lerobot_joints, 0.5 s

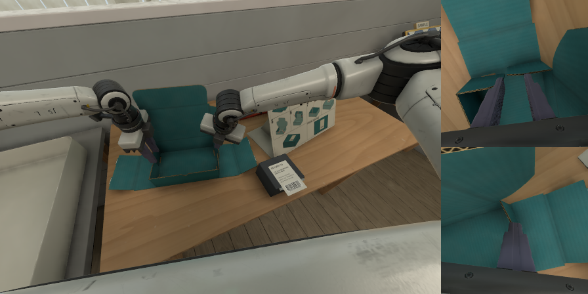R joints 97 22 -112 101 -108 62 -70, 508 -50 882, 33 8 -94, -38 -90 -21, 0. L joints 95 40 -108 98 -91 72 -36, 493 193 883, 8 0 -100, 99 -7 8, 35. Torso joints 375. Base. Head -8 52. Camera 142 -11 1338, 61 -9 -79, -14 -99 0
{"right_j1.pos": 96.7, "right_j2.pos": 22.3, "right_j3.pos": -111.8, "right_j4.pos": 101.3, "right_j5.pos": -107.6, "right_j6.pos": 62.4, "right_j7.pos": -69.5, "right_grip.pos": 0, "left_j1.pos": 95.5, "left_j2.pos": 39.9, "left_j3.pos": -108.2, "left_j4.pos": 97.5, "left_j5.pos": -91.2, "left_j6.pos": 72.4, "left_j7.pos": -36.3, "left_grip.pos": 28, "t1.pos": 375.4, "forward.pos": 0.0, "left.pos": 0.0, "turn_left.pos": 0.0, "pan.pos": -8.0, "tilt.pos": 52.0}

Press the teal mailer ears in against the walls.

{"right_j1.pos": 96.0, "right_j2.pos": 21.9, "right_j3.pos": -112.1, "right_j4.pos": 100.3, "right_j5.pos": -107.0, "right_j6.pos": 62.3, "right_j7.pos": -70.3, "right_grip.pos": 0, "left_j1.pos": 94.6, "left_j2.pos": 40.6, "left_j3.pos": -108.6, "left_j4.pos": 97.0, "left_j5.pos": -91.5, "left_j6.pos": 72.2, "left_j7.pos": -32.7, "left_grip.pos": 28, "t1.pos": 374.7, "forward.pos": 0.2, "left.pos": 0.0, "turn_left.pos": 0.0, "pan.pos": -8.0, "tilt.pos": 52.0}
